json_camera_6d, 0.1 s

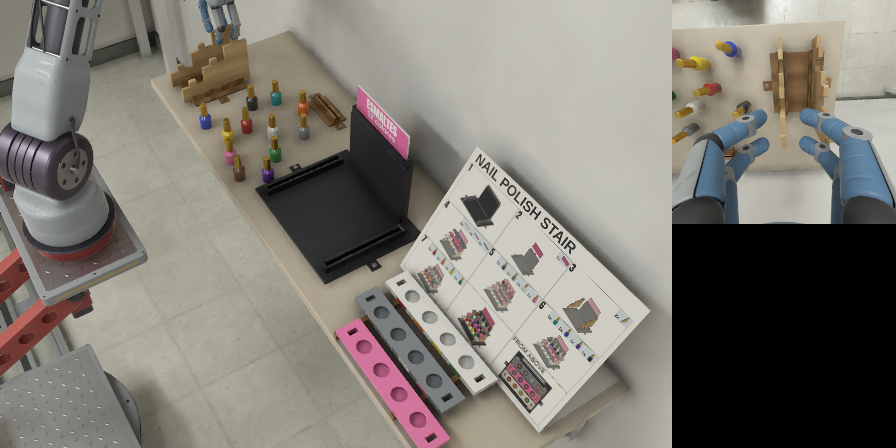R -268 -453 1745, -1 64 77, -50 -66 55, 36, tips 19 -26 146, 18 26 146, -18 26 147, -18 -26 146. Base. Camera 1215, 1 -64 -77
{"arm": {"position": [-0.268, -0.453, 1.745], "rotation": [-0.864, 0.383, -0.328, -0.504, -0.663, 0.553], "gripper": 0.036, "thumb": [0.019, -0.026, 0.146], "index": [0.018, 0.026, 0.146], "middle": [-0.018, 0.026, 0.147], "ring": [-0.018, -0.026, 0.146]}, "base": [0.000, 0.000, 0.000]}

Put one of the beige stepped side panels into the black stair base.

{"arm": {"position": [-0.261, -0.450, 1.754], "rotation": [-0.859, 0.389, -0.333, -0.512, -0.660, 0.550], "gripper": 0.029, "thumb": [0.019, -0.021, 0.146], "index": [0.018, 0.022, 0.146], "middle": [-0.018, 0.021, 0.147], "ring": [-0.018, -0.022, 0.146]}, "base": [0.000, 0.000, 0.000]}
